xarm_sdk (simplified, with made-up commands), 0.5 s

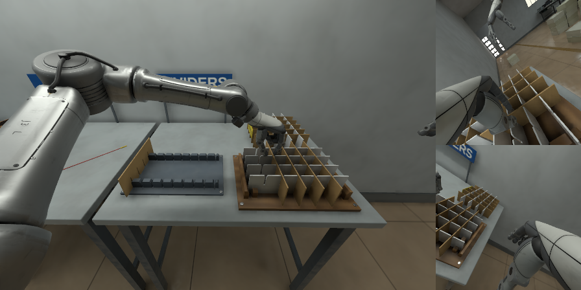R 503 -450 250, 0 0 -100, 100 0 0, 104, tips 9 -10 133, 25 112 135, 7 113 135, -11 113 131. L 596 -97 125, 3 -15 -99, -14 98 -15, 4, tips 16 -35 134, 17 -66 135, 7 -45 78, -11 -43 71. Base. Head 9 33. Camera 142 11 439, 82 13 -55, 15 -99 0
right.set_servo_cartesian([503.1, -450.3, 250.5, -179.9, -0.1, 90.0])
right.set_gripper_position(850)
right.move_thumb(8.8, -10.0, 133.1)
right.move_index(24.9, 112.3, 134.9)
right.move_middle(6.5, 112.7, 135.3)
right.move_ring(-11.4, 113.1, 131.3)
left.set_servo_cartesian([596.4, -97.0, 125.2, -171.2, 0.4, -171.6])
left.set_gripper_position(36)
left.move_thumb(16.0, -35.2, 134.3)
left.move_index(16.8, -66.2, 135.3)
left.move_middle(6.8, -45.3, 78.0)
left.move_ring(-10.6, -43.4, 71.2)
base.move(0.0, 0.0, 0.0)
head.move(8.8, 33.2)

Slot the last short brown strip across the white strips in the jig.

right.set_servo_cartesian([503.1, -449.8, 250.8, -179.9, -0.1, 90.0])
right.move_thumb(8.8, -9.9, 133.1)
right.move_index(24.9, 112.2, 134.9)
left.set_servo_cartesian([586.9, 23.4, 134.9, -172.8, 0.1, -171.7])
left.move_thumb(15.6, -35.3, 134.3)
left.move_index(16.7, -66.3, 135.1)
left.move_middle(6.8, -46.9, 80.0)
left.move_ring(-10.6, -43.7, 70.5)
base.move(-0.1, -0.1, 0.0)
